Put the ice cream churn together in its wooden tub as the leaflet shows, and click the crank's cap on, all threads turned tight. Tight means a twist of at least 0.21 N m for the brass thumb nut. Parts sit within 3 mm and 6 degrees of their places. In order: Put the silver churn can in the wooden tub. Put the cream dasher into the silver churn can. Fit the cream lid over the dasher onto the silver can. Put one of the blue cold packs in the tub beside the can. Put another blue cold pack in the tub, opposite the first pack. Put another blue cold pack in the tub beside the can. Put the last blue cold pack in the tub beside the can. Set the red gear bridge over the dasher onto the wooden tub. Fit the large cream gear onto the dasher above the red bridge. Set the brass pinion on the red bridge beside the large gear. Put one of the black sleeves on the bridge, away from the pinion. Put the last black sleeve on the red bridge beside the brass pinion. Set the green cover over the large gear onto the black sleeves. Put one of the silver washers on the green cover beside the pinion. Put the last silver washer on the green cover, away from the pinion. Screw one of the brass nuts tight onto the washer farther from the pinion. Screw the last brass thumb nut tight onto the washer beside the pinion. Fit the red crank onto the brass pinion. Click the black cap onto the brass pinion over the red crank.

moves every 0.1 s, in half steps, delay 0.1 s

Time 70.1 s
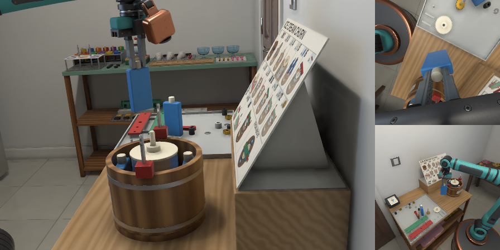C518 R465544517500600501584500554019

R539410363498554501500
R540410360499556498500
R538410361499556498500
R540410360497556499500
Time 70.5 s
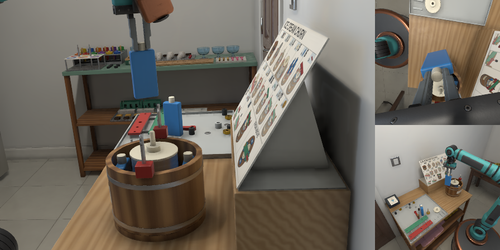C518 R471529494500600501597500525019

R537442371498550501500
R532500390498544501500
R521568424500530500500
R510620457497518499500
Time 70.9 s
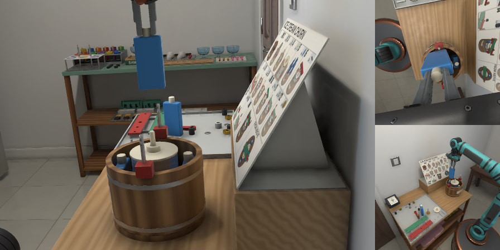C518 R477522473500600501600500497019

R502634483
R500624496
R497588499500500500500
R498548501
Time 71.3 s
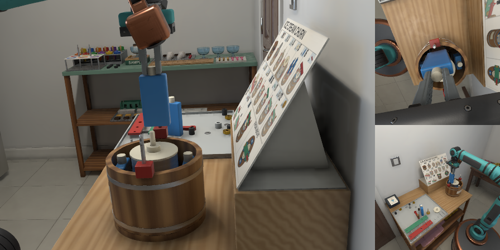C518 R478544470500600500600500492019

hold
hold
hold
R499506498
R498516497
